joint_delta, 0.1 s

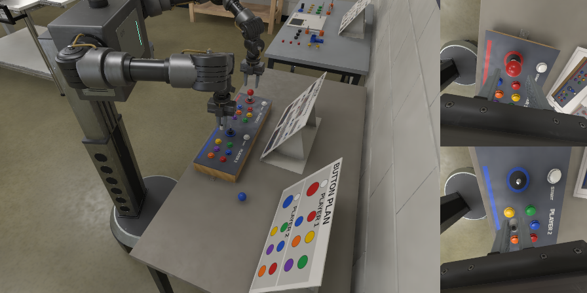R joints 93 7 -112 100 -68 -1 104, 467 -60 150, -1 0 -100, 98 -20 -1, 14. L joints 99 24 -127 82 -58 13 -138, 591 261 156, 0 0 -100, 96 -30 0, 46. Torso joints 881. Base. Camera 540 -949 907, -7 71 -70, 100 8 -1

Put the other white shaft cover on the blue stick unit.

R485440499392505521460486
